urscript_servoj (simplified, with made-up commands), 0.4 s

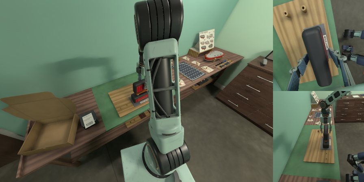R joints -5 26 -19 101 10 54 58, 509 -82 188, -1 -1 -100, -97 -26 1, 73. Torso joints 245. Base. Camera -4 114 698, 65 -18 -74, -27 -96 0
servoj([-0.0902, 0.4624, -0.3264, 1.7624, 0.1669, 0.9502, 1.0093])
rq_move(121)
set_torso([0.245])
set_base([0.000, 0.000, 0.0000])

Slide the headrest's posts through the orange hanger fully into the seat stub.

servoj([-0.1025, 0.3929, -0.3425, 1.6878, 0.1363, 1.0907, 1.0321])
